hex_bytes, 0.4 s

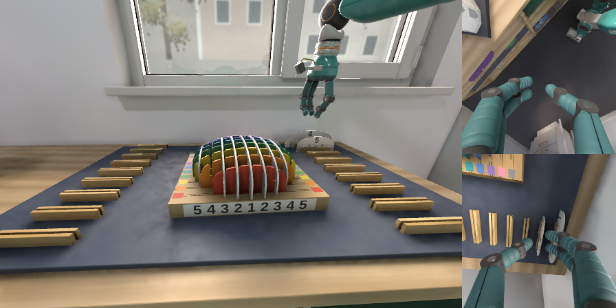R 254 58 518, -2 100 5, -25 -6 97, 20, tips 0 -19 146, 12 18 147, -12 18 147. L -497 -52 -124, -4 100 4, 73 6 -68, 20, tips 0 19 145, 12 -18 147, -12 -18 147. Base. Head -21 21. Camera 206, 0 36 93, 100 0 0

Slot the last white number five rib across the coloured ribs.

64A85DA5B8197CAA69D6C800800800800800800800800800800800800800800800D73800800800800800800800800800800800800800800
